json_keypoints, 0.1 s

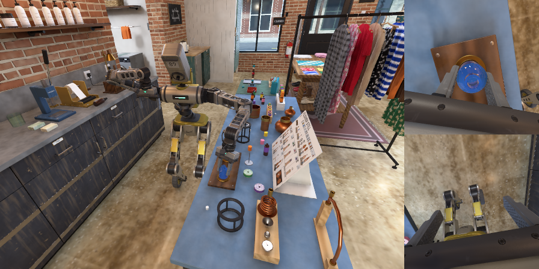R 315 -134 281, 0 0 -100, 0 -100 0, 110. L 583 361 62, 25 -14 -96, -48 -87 0, 46. Base. Camera 1357 442 751, -83 -20 -51, -21 98 -4
{"right": {"points": [314.5, -134.5, 401.3, 314.6, -69.3, 281.4, 314.5, -199.3, 281.2]}, "left": {"points": [552.7, 378.5, 176.9, 566.6, 332.4, 62.1, 598.6, 390.2, 61.8]}, "base": [0.0, 0.0, 0.000]}

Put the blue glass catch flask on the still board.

{"right": {"points": [314.5, -134.6, 401.2, 314.6, -69.4, 281.3, 314.5, -199.4, 281.2]}, "left": {"points": [552.5, 378.5, 169.8, 569.1, 336.8, 55.1, 596.1, 385.8, 54.8]}, "base": [0.1, 0.0, 0.000]}
